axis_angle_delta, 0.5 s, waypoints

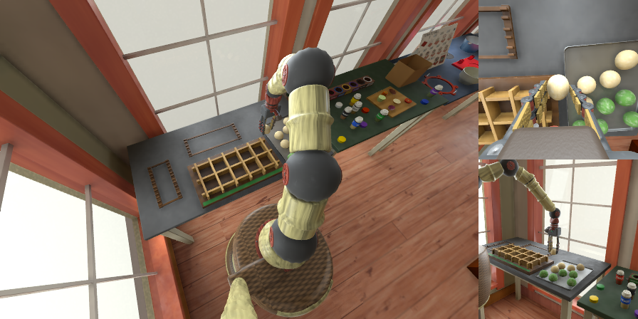R 601 -256 915, 0 0 -100, 4 -100 0, 51. Base. Camera 40 162 1726, 46 -20 -87, -39 -92 0

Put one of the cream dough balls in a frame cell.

position: -8.1 8.3 -0.5; rotation: 0.57 0.82 0.06 0.5; gripper: 5.0
base: 0.0 0.0 0.0
